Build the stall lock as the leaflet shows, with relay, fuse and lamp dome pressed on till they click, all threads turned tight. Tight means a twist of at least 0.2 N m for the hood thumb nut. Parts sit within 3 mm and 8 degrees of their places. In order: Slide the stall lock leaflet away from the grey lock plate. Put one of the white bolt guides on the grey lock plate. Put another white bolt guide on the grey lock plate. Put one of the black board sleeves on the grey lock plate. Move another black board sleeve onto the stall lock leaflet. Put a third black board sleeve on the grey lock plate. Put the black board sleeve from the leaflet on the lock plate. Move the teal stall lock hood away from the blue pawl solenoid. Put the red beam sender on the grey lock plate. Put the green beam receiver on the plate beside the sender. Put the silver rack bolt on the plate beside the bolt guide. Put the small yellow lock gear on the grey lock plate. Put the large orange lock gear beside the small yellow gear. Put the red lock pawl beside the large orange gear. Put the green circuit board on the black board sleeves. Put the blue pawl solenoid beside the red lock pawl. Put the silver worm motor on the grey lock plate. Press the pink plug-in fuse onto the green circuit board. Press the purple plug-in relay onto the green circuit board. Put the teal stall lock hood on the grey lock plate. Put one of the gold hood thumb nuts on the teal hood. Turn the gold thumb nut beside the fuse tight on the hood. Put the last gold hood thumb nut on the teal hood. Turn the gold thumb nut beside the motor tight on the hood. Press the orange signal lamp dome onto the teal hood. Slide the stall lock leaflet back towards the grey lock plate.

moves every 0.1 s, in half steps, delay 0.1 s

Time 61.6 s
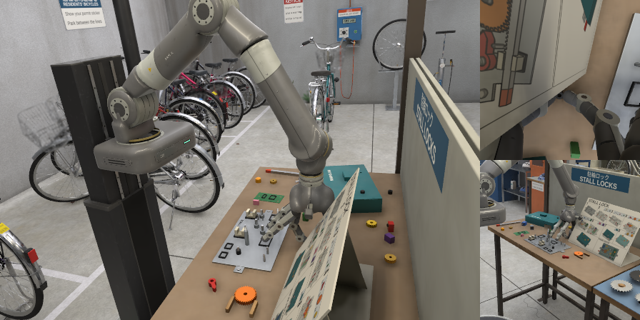C521 R537638449500600500405500531010t500481676i530625657m500515679r470625657e486490481

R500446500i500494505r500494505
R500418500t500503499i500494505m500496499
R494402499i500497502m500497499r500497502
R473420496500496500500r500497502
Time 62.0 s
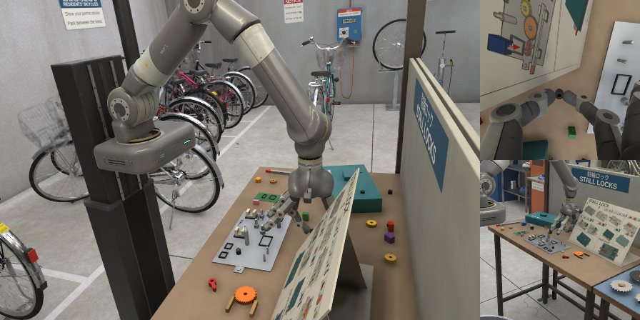C521 R536625449500600500405500531010t500481676i530615665m500514678r470619662e482484484

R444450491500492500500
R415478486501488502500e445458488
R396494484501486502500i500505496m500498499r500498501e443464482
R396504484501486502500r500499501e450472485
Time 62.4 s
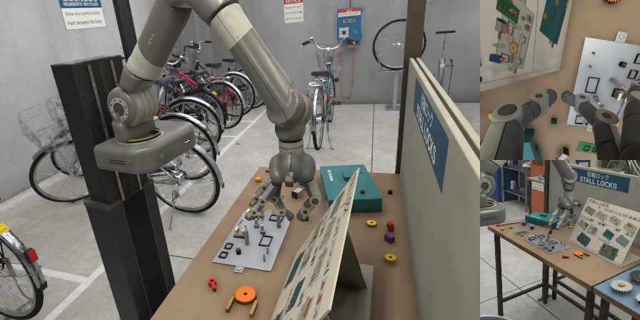C521 R522615447500600500403500524006t500483675i530614666m500512677r470617663e470473485

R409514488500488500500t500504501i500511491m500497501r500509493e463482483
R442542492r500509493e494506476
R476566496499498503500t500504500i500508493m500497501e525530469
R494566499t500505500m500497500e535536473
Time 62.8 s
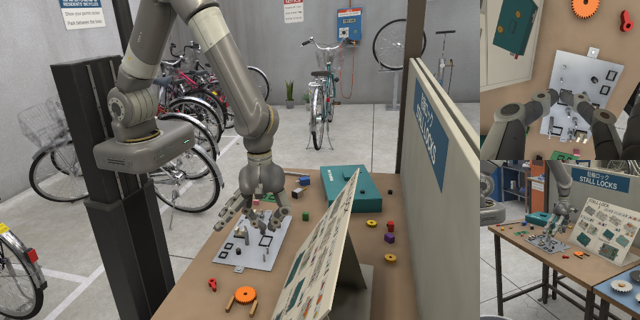C521 R505621444501600500402501518000t500486676i530623659m500510678r470623658e463469481

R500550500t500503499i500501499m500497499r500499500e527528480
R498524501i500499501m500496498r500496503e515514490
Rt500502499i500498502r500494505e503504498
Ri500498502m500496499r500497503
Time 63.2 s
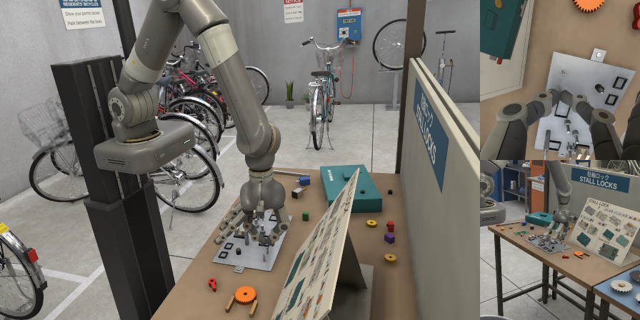C521 R505630444499600500401500517000t500488676i530622659m500508678r470622659e468475476

Ri500498502r500497503
R500498500m500497499r500497502
R500494500t500495500i500501499m500505500r500500501
R500486500t500485500i500503497m500516500r500505496
